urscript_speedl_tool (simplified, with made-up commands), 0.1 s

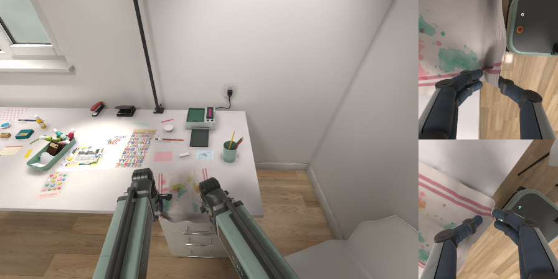R 8 806 408, 3 99 12, 60 8 -80, 18, tips 0 -19 145, 12 15 146, -12 17 146. L -224 806 416, 3 100 -2, -2 -2 -100, 19, tips 0 18 145, 12 -18 146, -12 -17 146. Camera 1574, 0 67 74, 100 0 0

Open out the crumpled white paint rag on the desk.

right: speedl(in_tool([-0.017, 0.024, -0.010, -0.15, -0.06, -0.01]), a=5)
right: rq_move(177)
right: set_thumb([0.000, 0.026, 0.006])
right: set_index([0.000, -0.033, 0.001])
right: set_middle([0.000, -0.018, 0.005])
left: speedl(in_tool([-0.001, 0.032, -0.005, -0.17, 0.05, -0.01]), a=5)
left: rq_move(177)
left: set_thumb([0.000, -0.031, 0.009])
left: set_index([0.000, 0.024, 0.000])
left: set_middle([0.000, 0.027, 0.011])
